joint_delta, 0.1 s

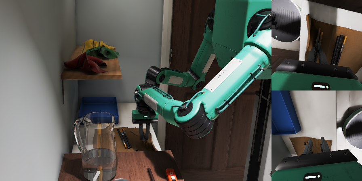R joints 6 31 -33 121 16 -92 -49, 464 -204 72, 34 0 -94, -94 0 -34, 31. L joints 46 14 -81 92 47 -88 -14, 466 -30 27, 1 0 -100, 100 1 1, 16. Torso joints 728. Base. Camera 639 1175 618, -10 -95 -30, -99 10 2

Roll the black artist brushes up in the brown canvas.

L507492505477506505485496 B500500500
